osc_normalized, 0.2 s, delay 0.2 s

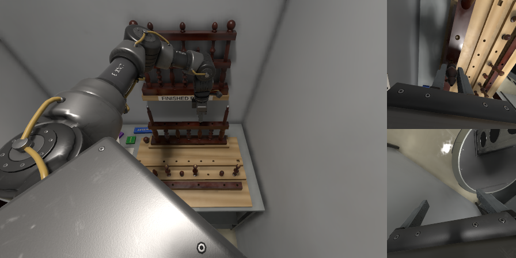R 9 -299 622, 1 2 -100, 1 100 2, 110. L 579 382 1021, 0 0 -100, -77 -64 0, 25. Base. Head 39 50. Camera 110 49 1609, 50 41 -77, 63 -78 0

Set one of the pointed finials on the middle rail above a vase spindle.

[0.000, 0.000, 0.000, 0.000, 0.000, 0.000, -1.00, 0.000, 0.001, -0.052, 0.000, 0.000, 0.000, 1.00, 0.000, 0.000, 0.000, 0.000, 0.000]
